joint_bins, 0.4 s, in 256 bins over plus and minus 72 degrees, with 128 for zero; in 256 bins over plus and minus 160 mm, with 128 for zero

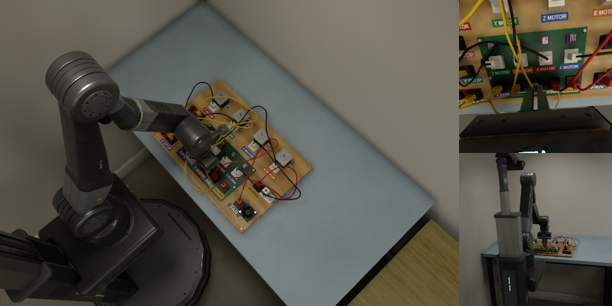R joints 1 33 115 1 31 -1, 399 -70 61, 0 1 -100, 0 -100 -1, 7. Torso joints 430. Base. Camera 230 -498 1237, 20 32 -93, 74 -67 -7

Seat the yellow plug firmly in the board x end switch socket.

128 130 128 128 126 128 19 128 128 128 128
